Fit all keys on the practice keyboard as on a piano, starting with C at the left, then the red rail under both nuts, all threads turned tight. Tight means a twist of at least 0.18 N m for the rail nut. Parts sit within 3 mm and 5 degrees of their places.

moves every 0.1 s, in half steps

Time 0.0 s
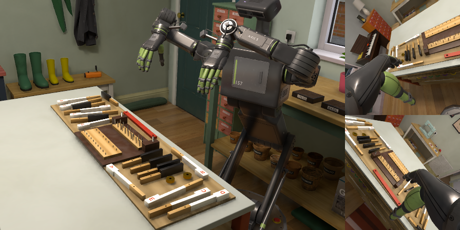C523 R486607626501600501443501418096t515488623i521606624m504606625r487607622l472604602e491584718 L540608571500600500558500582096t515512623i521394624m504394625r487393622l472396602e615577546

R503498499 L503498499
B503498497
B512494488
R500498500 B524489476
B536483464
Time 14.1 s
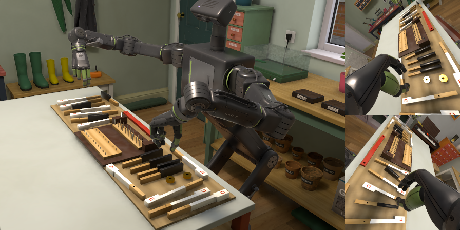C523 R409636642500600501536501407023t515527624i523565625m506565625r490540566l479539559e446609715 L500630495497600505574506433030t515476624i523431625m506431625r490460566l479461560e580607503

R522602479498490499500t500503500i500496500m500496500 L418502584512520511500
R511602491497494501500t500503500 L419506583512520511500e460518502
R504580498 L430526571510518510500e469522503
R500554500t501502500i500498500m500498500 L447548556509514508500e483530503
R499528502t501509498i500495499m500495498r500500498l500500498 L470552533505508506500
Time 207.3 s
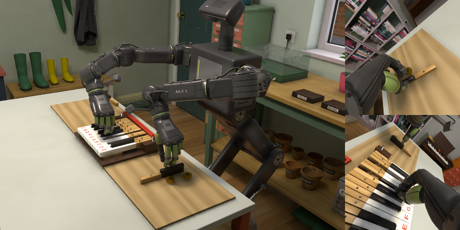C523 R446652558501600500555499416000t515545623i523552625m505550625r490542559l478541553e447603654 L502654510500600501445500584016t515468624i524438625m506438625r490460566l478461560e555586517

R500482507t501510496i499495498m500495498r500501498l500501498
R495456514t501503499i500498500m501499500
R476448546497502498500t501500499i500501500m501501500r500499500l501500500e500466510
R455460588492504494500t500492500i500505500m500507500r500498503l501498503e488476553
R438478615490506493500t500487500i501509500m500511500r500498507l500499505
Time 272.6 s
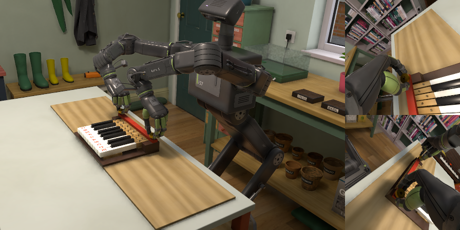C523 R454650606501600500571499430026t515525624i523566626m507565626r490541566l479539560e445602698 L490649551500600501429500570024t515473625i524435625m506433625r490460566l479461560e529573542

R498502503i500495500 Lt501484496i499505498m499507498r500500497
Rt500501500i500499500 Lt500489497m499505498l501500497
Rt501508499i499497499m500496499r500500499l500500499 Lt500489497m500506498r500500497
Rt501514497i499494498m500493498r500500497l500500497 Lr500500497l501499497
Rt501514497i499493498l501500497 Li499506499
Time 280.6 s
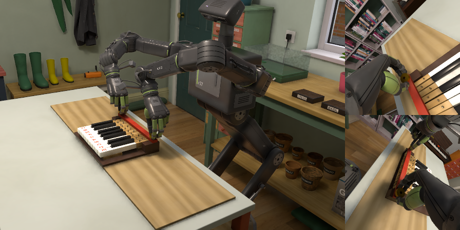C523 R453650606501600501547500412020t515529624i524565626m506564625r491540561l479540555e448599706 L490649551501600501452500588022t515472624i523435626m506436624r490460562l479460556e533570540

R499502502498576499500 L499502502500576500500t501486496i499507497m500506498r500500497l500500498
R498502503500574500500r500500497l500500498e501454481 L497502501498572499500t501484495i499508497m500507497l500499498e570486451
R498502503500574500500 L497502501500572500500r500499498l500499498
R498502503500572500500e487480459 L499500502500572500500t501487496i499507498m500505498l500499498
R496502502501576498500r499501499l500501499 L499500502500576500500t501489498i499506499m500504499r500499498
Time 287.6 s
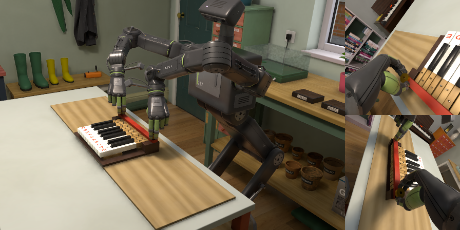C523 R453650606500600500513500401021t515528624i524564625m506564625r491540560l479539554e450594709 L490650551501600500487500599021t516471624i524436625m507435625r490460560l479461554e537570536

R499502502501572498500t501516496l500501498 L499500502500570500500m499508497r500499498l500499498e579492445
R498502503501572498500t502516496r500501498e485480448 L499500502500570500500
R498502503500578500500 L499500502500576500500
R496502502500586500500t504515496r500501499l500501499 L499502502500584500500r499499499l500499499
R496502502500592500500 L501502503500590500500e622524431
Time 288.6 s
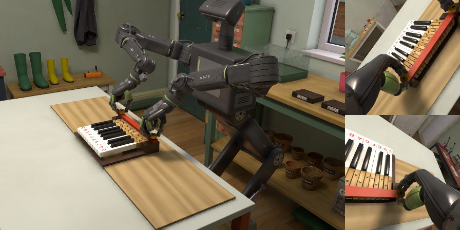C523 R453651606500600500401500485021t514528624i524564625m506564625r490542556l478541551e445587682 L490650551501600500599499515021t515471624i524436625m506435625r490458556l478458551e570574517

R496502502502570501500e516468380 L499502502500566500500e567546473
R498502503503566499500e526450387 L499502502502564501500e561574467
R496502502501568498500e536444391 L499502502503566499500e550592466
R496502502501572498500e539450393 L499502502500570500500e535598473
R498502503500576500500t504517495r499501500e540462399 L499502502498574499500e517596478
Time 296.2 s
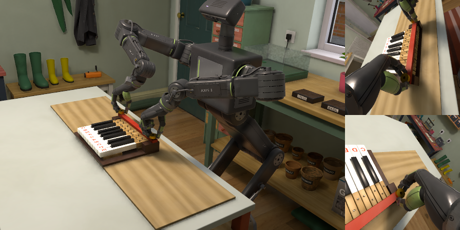C523 R453651606500600501412499547021t513527624i523563625m506563625r490543556l478542551e449579667 L490650551501600500588499453021t515471625i524436626m506436625r490457556l478458551e574585513

R498502503501580498500e542464400 L501504503500580500500e511594481
R498502503500590500500e545468402 L501504503498590499500
R498502503500588500500t503511497i500495498m500496498 L502502504498588499500t502488497i499508498m500506498
R497502501501554498500t501503500i500499500m500499500 L502502504501556498500t500497499i500503499m500502499
R499502502501520498500t500499500i500501500m500501500e519500450 Lt500501500i500499500m500499500
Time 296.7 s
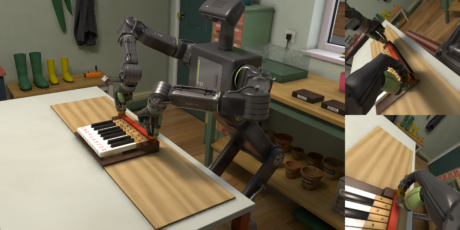C523 R453651606500600502462498593022t512526624i524563625m506563625r490543556l478542551e454574655 L490650551500600500538500407022t515472625i524435626m506436626r490457556l478458551e564599512

Rt501497500i500504500m500503500 L502502504498504499500t500503500i500496500m500497500
R501502503t501495500i500506500m500506500 Lt501505500i500493500m500494500
Rt502496500i500506500m500507500r500497503l500499501 Lt501506500i500493500m500493500r500500503l500501501
Rt502499500r500498506l501498505 Lt500503500i499496500r500501504l500502505
Ri500502500m501502500r500499505l500499504 Li499499500m500498500r500502507l500501504
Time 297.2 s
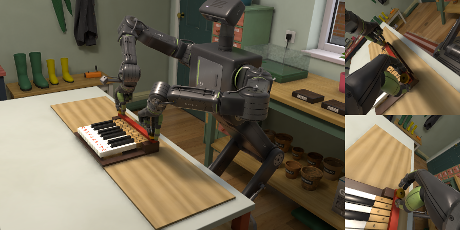C523 R453651606500600502464498593034t514521624i523570625m506571625r490540559l478540553e454574655 L490650551501600500536500407036t515479625i524428626m506428626r490457559l478460552e564599512

Rr500500503l500499503 Ll501501506
Rr500500502l500500502 Lr500500503
Rr500500502 Lr500500502l501501504
Rr500500502l501500502 Lr500500502l500500502
Rr500500502
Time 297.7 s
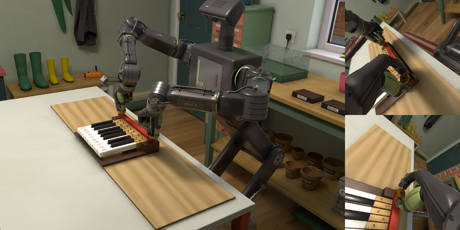C523 R453651606500600502464498593034t515522624i524571625m507571625r490541563l478540557e454574655 L490650551501600500536500407036t515478625i523428626m506428626r490459565l479461559e564599512

R498502503500492500500r500500502l500500502 L499502502500490500500r500501501
R498502503500454500500r500500502l500500502 L499502502500454500500
R498500503500420500500 L499502502500420500500e588488485
R499500504499412502500 L502500504499412502500e586470491
R499500504499420502500 L501498506499418502500
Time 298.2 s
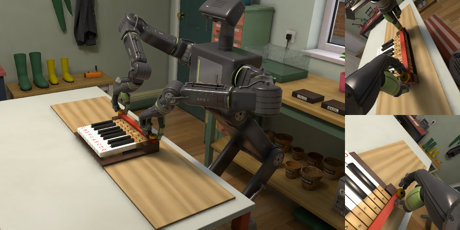C523 R453651606500600502420499560034t515522624i524571625m507571625r490540566l479539559e454571660 L490650550500600499580499440036t515478625i523428626m506428626r490460566l479461560e572593511

R498502503500424500500 L497500508500424500500
R496502502500426500500e507484507 L497502505501426498500
R496502502500428500500 L498502503501426498500
R498500503500426500500 L498502503500424500500e525514495
R498500503498422499500 L498502503500418500500
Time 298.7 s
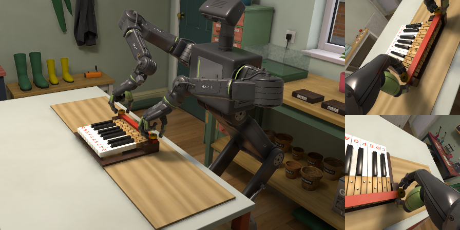C523 R453651606500600501400500494034t515522624i524571625m507571625r490540566l479539559e452570675 L490650551501600500600499505036t515478625i523428626m506428626r490460566l479461560e573587512

R495502504498418499500e500500539 L498502503500414500500
R497502505500410500500 L497502505500408500500
R497502505500400500500e502510554 L495502504498400499500
R495502504499402502500 L496502502498402499500
R495502504497412501500 L496502502500410500500e462492517
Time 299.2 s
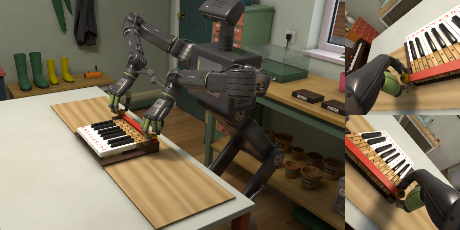C523 R453651606500600500439500421034t515522624i524571625m507571625r490540566l479539559e452576699 L490650551500600500562500579036t515478625i523428626m506428626r490460566l479461560e554585518

R498502503501420498500 L497502501501418498500
R496500502501430498500 L498500499499428497500
R496500502500436500500 L499502502498436499500e490494508
R495500504499438502500e484526482 L498502503500438500500e495472514
R495500504499436502500e475554480 L496502502500436500500e498456521
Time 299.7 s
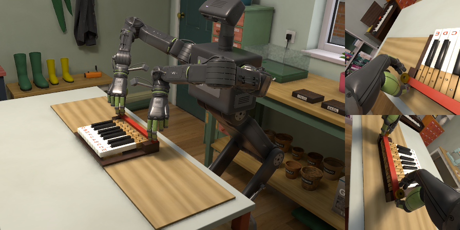C523 R453651606500600500497500400034t515522624i524571625m507571625r490540566l479539559e452583707 L490650551500600501502499600036t515478625i523428626m506428626r490460566l479461560e539581528

R497502505498432499500e471562468 L496500502500434500500e498462521
R498502503500428500500e471558454 L497500501500430500500e499470516
R498502503500418500500e470550434 L498500499500420500500e498472518
R499502502500406500500t500502500i500499500m500498500 L498500499500406500500t500497500i500505500m500503500e497486512
R500502500498426499500t500504500i500497500m500496500 L498500503500428500500t500494500i500507500m500506500
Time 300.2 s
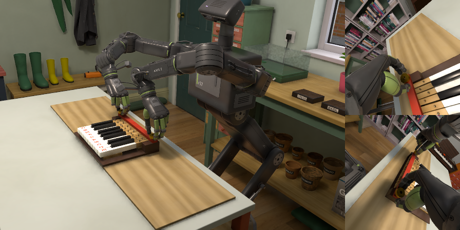C523 R453651606501600500565499424032t515523624i524570625m507570625r490540566l479539559e446600701 L490650551500600500433500575032t515477625i523430626m506430626r490460566l479461560e530573541

R500500500498466499500t500504500m500496500 L498502503500468500500i500507500
R499502504500492500500t500504500i500497500m500496500 Lt500495500i500507500m500506500
Rt500504500i500497500m500496500 Lt500495500i500507500m500506500
Rt500499500i500497500m500496500 Lt500498499i500503499m500502499
Ri500497500m500501500 Lt500491498i499506498m500504498r500500499l500500499
Rt501505499i500499500m500498499 Lt501485495i499508496m499507496r500500497l501500497
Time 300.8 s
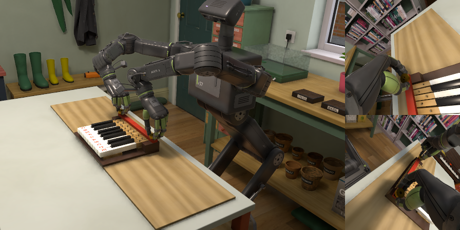C523 R453651606502600500571499430025t514525624i524566625m507565625r490540566l479539559e445601698 L490650550500600500428500570022t516473625i524436626m507434626r490460566l479461559e529574541

Rt501512497i499497499m500495498r500500498l500500498 Lt501482495i498510497m499508497
Rt502515497i499495499m499494498r500500497 Lt501482495i498511497m499509497r500500497l501499497
R501502503500502500500t501511498l501500497 L501500503498502499500r500500497l501500498
R501502503500530500500r500500497 L501500503500530500500r500500497l500500498
R501502503502570501500r499500497l501501498 L501500503500570500500t500483495r500500497l500500498
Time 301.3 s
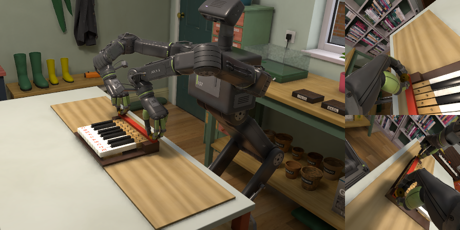C523 R453651606501600500564499423021t514529624i523566625m506563624r491540563l479539556e446601700 L490650550500600500435500576020t516471624i524437626m506435626r490460561l479461555e530574541

R501502503500586500500l500500498e511456520 L499500504500588500500
R501500503497582501500t502512497i499494498r500500497l500500498 L499500504498584499500r500499497l500499498
R499500502497574501500t503514496i499493498m500495499l500500498 L501500503500576500500
R499502502498572499500t503516495m500495498r500501497l500501498 L501500503500572500500e572486448
R499502502500572500500i499493498l500501498 L501500503500572500500r499499499l500499498
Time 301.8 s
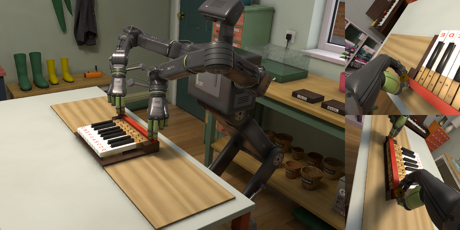C523 R453651606501600500496500400020t513529624i523565625m506563624r490541559l479540553e450593710 L490650551500600501503499600020t516471624i524437626m505435626r491459557l479459552e538570535

R499500502500572500500t504516495r500501498l500501498e487476452 L501500503498572499500
R499500502500576500500r500501498 L501500503500576500500
R497500501500584500500 L501500503500584500500t499483495r500499499e608512434
R498500499499590502500 L502500501500590500500
R498500499499598502500 L502502501500598500500e630532434
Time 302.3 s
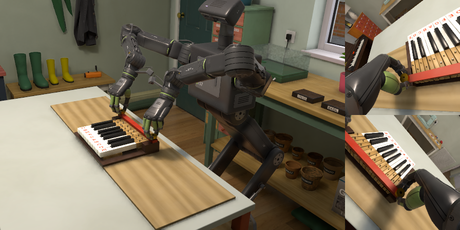C523 R453651606501600500430501429020t513529624i523565625m506563624r490542556l478541551e448590702 L490650551501600501570499572020t516471624i524437626m505435626r490458556l478459551e554570524

R497500501502600501500e482460349 L502502501500602500500
R497500501502592501500 L500500500500594500500
R496500499501584503500t505515496r499501500l500501500e499472359 L500502500500584500500e598520470
R496500499502576501500 L500502500500576500500
R496500499502570501500 L499502502500568500500e569536474
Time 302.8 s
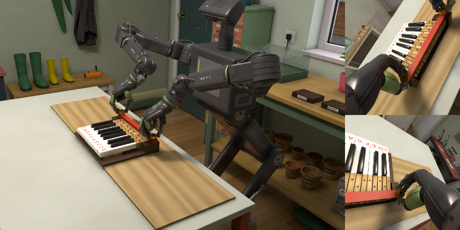C523 R453651606500600501400500503020t513529624i523565625m506563624r490542556l478542551e446586679 L490650551502600500600498497020t515470624i524437626m505435626r490458556l478459551e571573518

R496500499502564501500e520470390 L497502501500564500500e563566465
R496500499502564501500e532448393 L498502499502564501500e555588462
R494500501500570500500e538446395 L498502499502568501500e544600464
R494500501500574500500e540454399 L498502499500572500500e526602472
R494502501502582501500e544460400 L498502499500582500500e508596481
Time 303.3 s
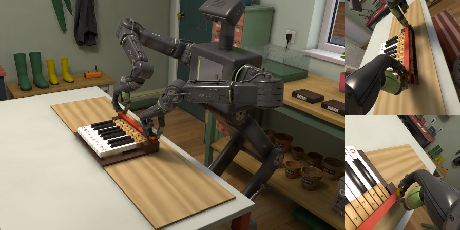C523 R453651606500600501421500561020t513529624i523565625m506563624r489543556l478542551e450577663 L490650551501600500579499439020t515471624i524437626m505435626r490458556l478459551e573591511

R494502501503594499500t506516496e545470402 L498502499500594500500
R494500501500584500500t503509498i499496499m500497499e542476417 L497502501501582498500t500491498i499506498m501505498
R494500501500546500500t500501500i500499500m500499500 L496502502501546498500t500499500i500501500m500501500
Rt500498500i500502500m500502500 Lt500502500i500498500m500498500
Rt501496500i500504500m500504500 L499502502t500504500i500496500m499496500
